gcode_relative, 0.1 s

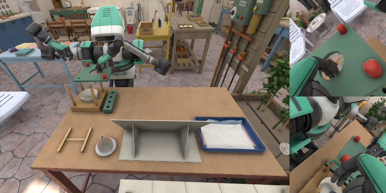R 297 -267 325, -1 0 -100, -17 98 0, 14, tips 15 32 125, 23 61 125, 6 62 126, -10 40 66, -22 39 60. L 375 9 267, 0 -2 -100, 0 100 -2, 57, tips 15 -11 124, 23 -84 126, 7 -84 125, -10 -42 56, -22 -42 51. Base. Camera 1163 283 696, -77 -3 -63, -2 100 -3

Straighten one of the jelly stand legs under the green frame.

T1 G91 G1 X0.0 Y0.0 Z0.0 A0.0 B0.0 C0.0 S13.9
T2 G91 G1 X-0.8 Y13.9 Z0.7 A0.0 B0.0 C0.0 S42.7
